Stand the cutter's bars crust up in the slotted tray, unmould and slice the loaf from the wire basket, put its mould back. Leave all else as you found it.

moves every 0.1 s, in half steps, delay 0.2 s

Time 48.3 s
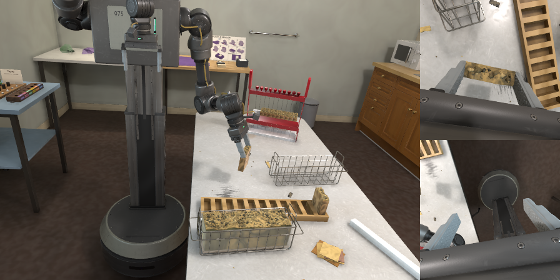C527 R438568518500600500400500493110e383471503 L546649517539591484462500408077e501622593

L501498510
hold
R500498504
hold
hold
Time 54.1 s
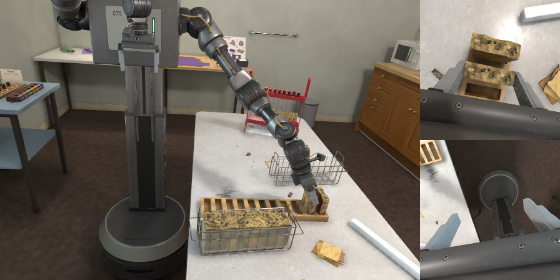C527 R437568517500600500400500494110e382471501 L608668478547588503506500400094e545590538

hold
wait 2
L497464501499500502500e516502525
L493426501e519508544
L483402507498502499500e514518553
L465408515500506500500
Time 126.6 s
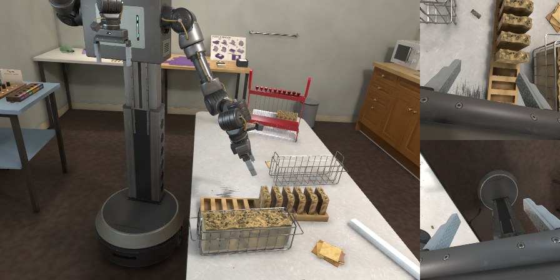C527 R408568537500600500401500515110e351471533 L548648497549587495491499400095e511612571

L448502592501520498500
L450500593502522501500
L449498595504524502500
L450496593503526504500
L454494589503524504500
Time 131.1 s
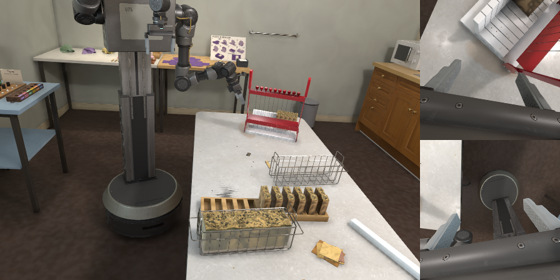C527 R442568607500600500409500459110e396471574 L559644687546588509521499402095e465623687

L611482501502536496500
L611486483502536501500
L610490477502536501500
L609498475501536503500
L606508473501534503500
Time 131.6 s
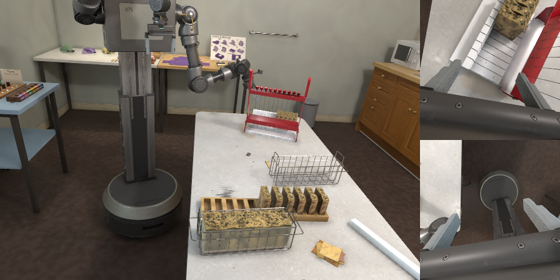C527 R442568607500600500409500459110e396471574 L586641687549587496492500400095e493619673

L600524470501526503500
L592542472502518501500
L564538482500510500500
L529520493
L504502497498502499500
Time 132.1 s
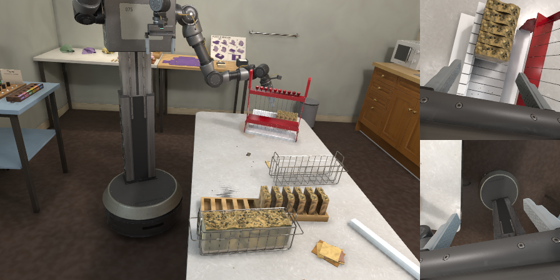C527 R442568607500600500409500459110e396471574 L609648680545589487472500404095e512612687

hold
L498498499
L504508497
L517532493
L529554488
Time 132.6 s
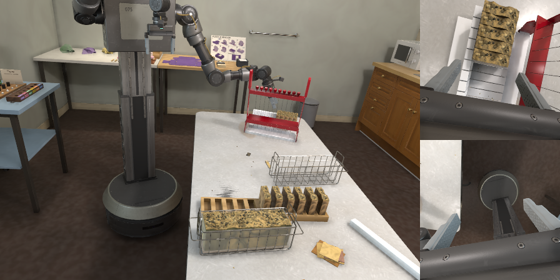C527 R442568607500600500409500459110e396471574 L610648680545588486471500404095e512611687

L533564488
L529556488
L517534493
hold
hold
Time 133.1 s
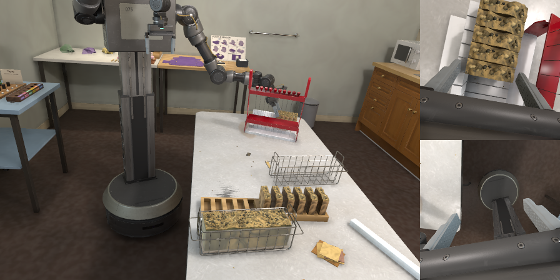C527 R442568607500600500409500459110e396471574 L617662677544589486471500404095e517608693

hold
hold
L500500500500502500470
hold
hold
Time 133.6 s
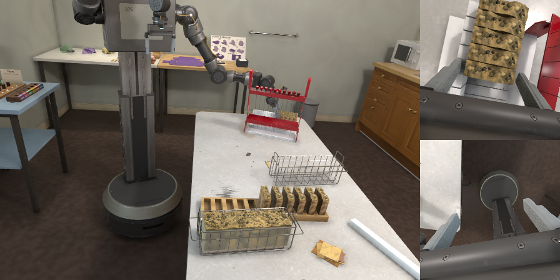C527 R442568607500600500409500459110e396471574 L617661677545588486470500405089e517608693

hold
hold
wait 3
L497464501
L493426501
L481402506
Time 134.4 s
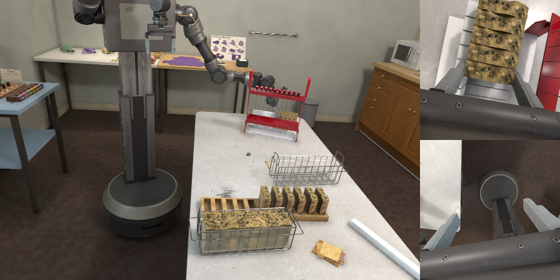C527 R442568607500600500409500459110e396471574 L617660677544588486470500405077e517608693

L463402510500496500500
L437420520501488498500
L413448526501478498500
L399476532500470500500
L394486532500466500500
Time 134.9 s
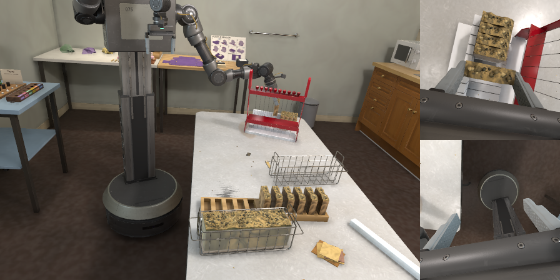C527 R442568607500600500409500459110e396471574 L607640680546588488475500403077e510613680

L392496532501464498500
L390500532501464498500
L388504526500464500500
L389506517499464502500e395522530
L393512497499466502500e401516549
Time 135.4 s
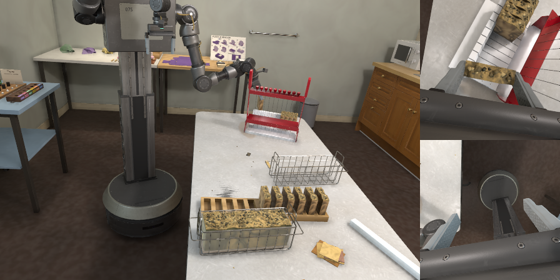C527 R442568607500600500409500459110e396471574 L578638689548587504508500400077e485621677

L396520478500472504500e408510557
L408526451e423504559
L424530430499502502500e446498555
L436534411498514499500e470494561
L448534411498522499500e495492561
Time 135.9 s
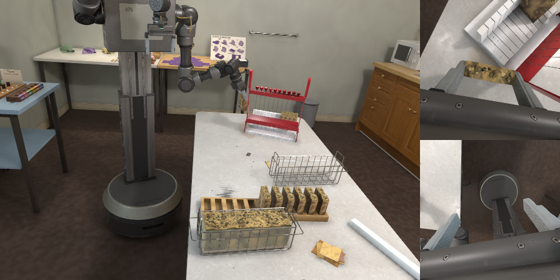C527 R442568607500600500409500459110e396471574 L556642683545588513526501404077e465623692

L468524442e504494539
L485512474499508502500e501498512
Le497502496
hold
hold
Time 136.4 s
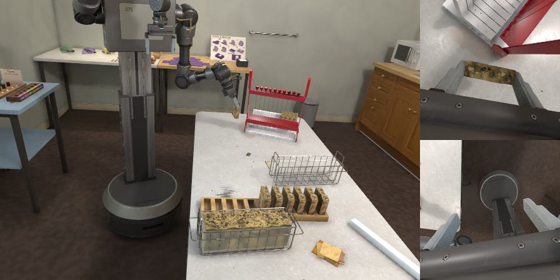C527 R442568607500600500409500459110e396471574 L547648669547588507516500401077e464622700

L499498502 B502500497
B508500488
B517500475
L501500494 B526499460
L501500489 B534498447
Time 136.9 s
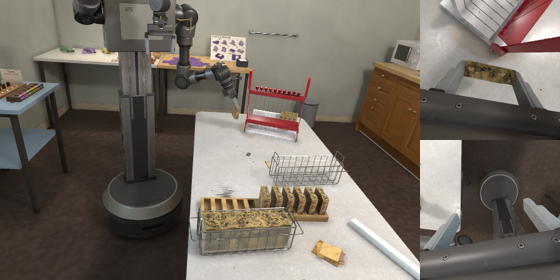C527 R442568606500600499408500460110e395471571 L548648665547588506514500401077e466622696

L499498488 B542497436
R495502493 B547497430
B551496425
B553496421
L497498501 B555495418
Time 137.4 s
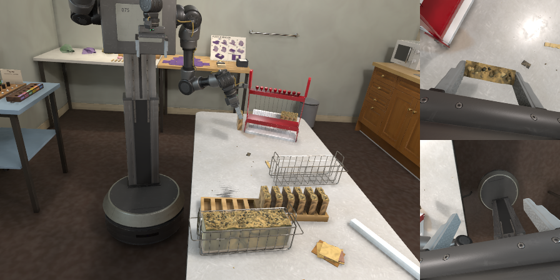C527 R433568578500600500402500480110e379471554 L550648615547588497493500400077e476622660

L496498498501502498500 B553496422
B552496426
B549496431
B543497438
B535498451
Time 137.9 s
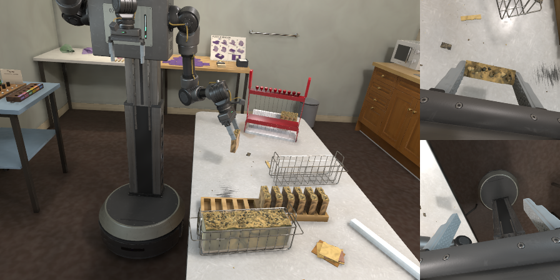C527 R413568546500600500400500508110e354471538 L535648549545588484465501406077e478622613

L502498505 B527498462
R503498506 B518499474
L502498508 B509499488
R506498506 L502498508499498502500
L503498506
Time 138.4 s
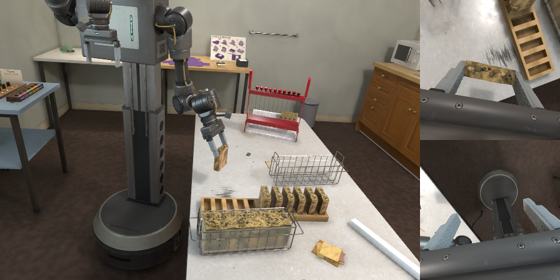C527 R398568531500600500403500523110e341471533 L519648516542588477451501413077e474622593

hold
hold
R496500498
hold
hold
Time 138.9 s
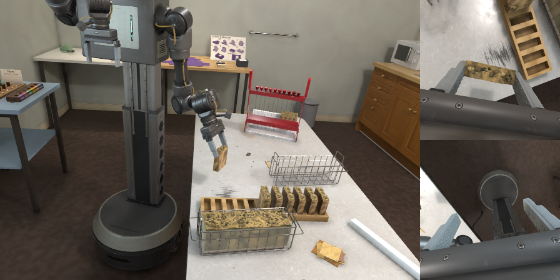C527 R399568532500600500403500523110e342471533 L520648517541588477452500412077e473622592

hold
L522502468498488499500 B500500500
L542506434499476497500
L556506412501468498500
L555506411500466500500
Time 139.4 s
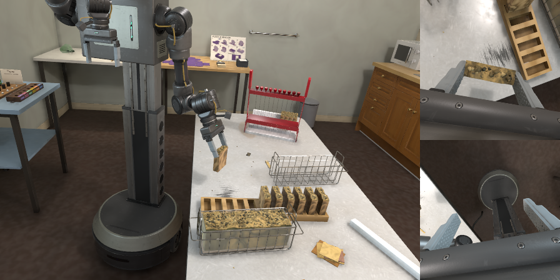C527 R398568533500600500403500523110e342471533 L522648513543588479457500410077e482621587

L552504412499466502500
L551502418499468502500
L553506419499470502500
L556514421499470502500
L561528428499472502500
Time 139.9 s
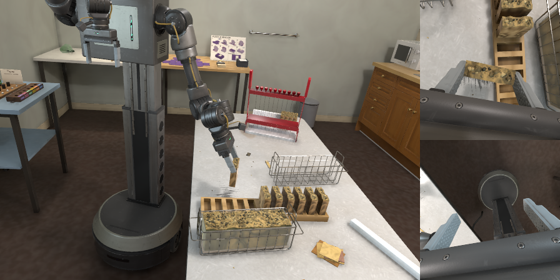C527 R399568532500600500403500523110e342471533 L536650491547588493485501401077e501615563

L562540440497476501500
L553546460498486499500
L539542482498494499500
L521526495
L504508500499500502500
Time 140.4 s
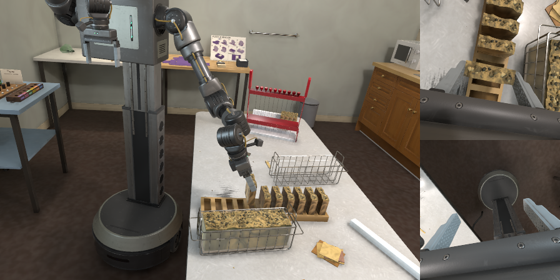C527 R399568532500600500403500523110e342471533 L551659476547588503505501400077e516603548

hold
hold
hold
L500502500
L498506499
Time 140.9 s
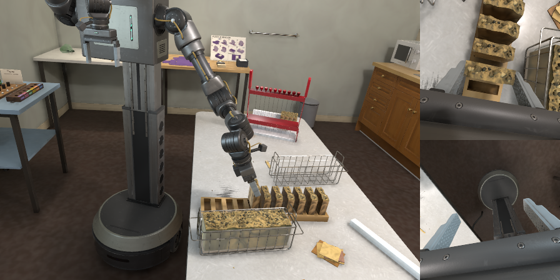C527 R399568532500600500403500523110e342471533 L552661476547588503505500400077e516602548

L499508497
L499510497
L498510499
L498510499
L499510502
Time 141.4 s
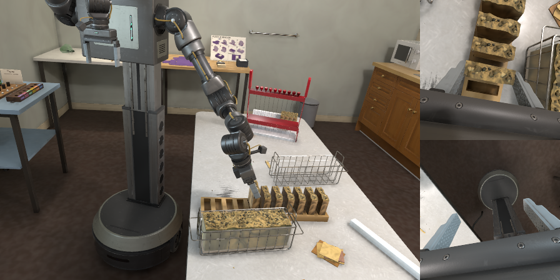C527 R399568532500600500403500523110e342471533 L552664475547588503505500400077e517602547

L499510502
L499510502
L498510499
L498510499
L500510500
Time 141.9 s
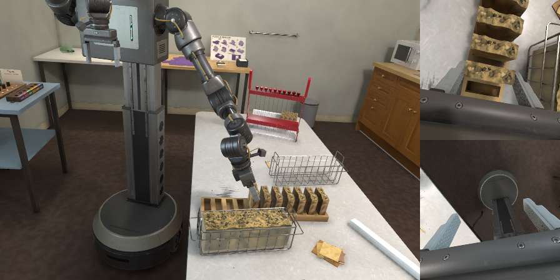C527 R399568532500600500403500523110e342471533 L552667475547588503505500400077e517601547

L500506500e506494497
hold
hold
hold
L499500502500500500518
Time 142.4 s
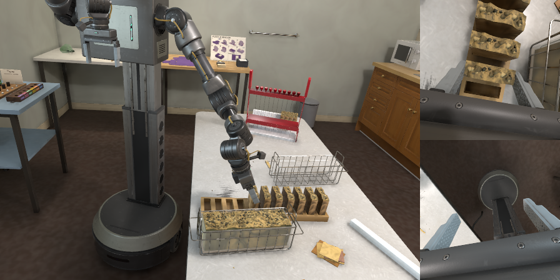C527 R399568532500600500403500523110e342471533 L552669475547588503505500400077e518601546

hold
hold
hold
hold
hold
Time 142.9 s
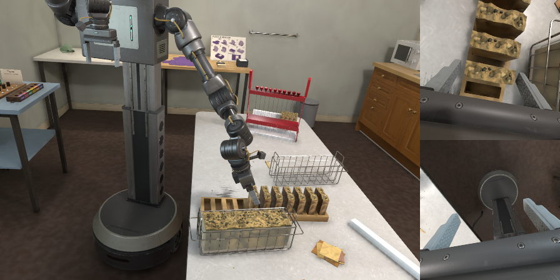C527 R399568532500600500403500523110e342471533 L552669475547588503505500400095e518601546

hold
L500498500
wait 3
L498466499
L496430500
L486406504500502500500
L476410519501506498500
L462434545500514496500
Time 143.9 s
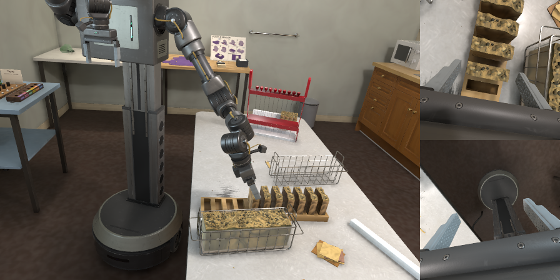C527 R399568532500600500403500523110e342471533 L551657475546589502505500400095e515603548

L454468573500522491500
L449492591500528491500
L450500593500530491500
L446504596499528493500e458530611
L447504594500528496500
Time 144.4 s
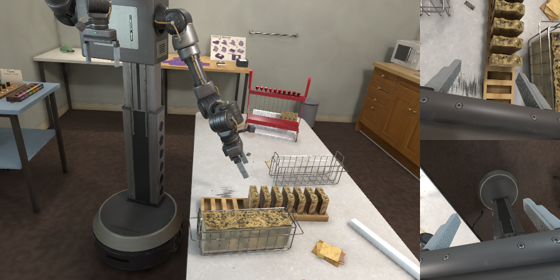C527 R399568532500600500403500523110e342471533 L539649495551585491483499402095e504614567

L445500593501526498500
L444496595502526501500
L444490595503524504500
L448488588503520504500
L466490559503512504500
